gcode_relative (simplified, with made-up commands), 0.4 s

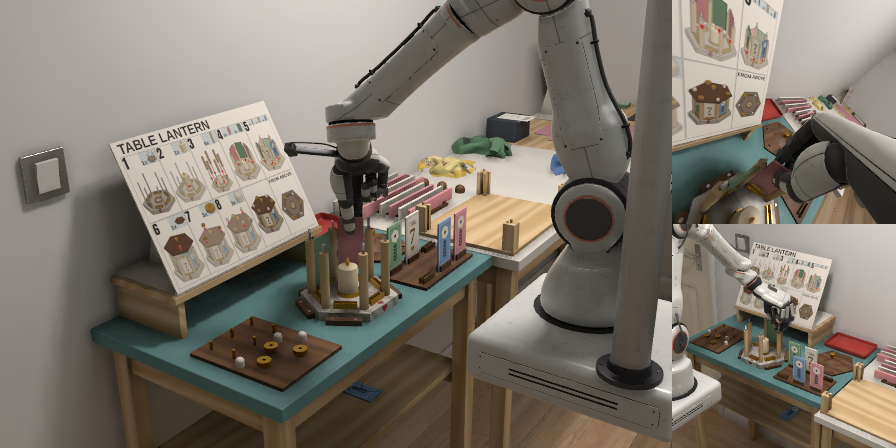R 579 -48 149, 4 -7 -100, 52 -85 8, 0, tips 21 54 176, 33 75 178, 8 75 178, -13 58 85, -28 56 78. Base. Camera -338 1160 720, 58 -73 -35, -79 -61 -3

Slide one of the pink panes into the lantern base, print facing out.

G91 G1 X0.2 Y-0.1 Z-22.9
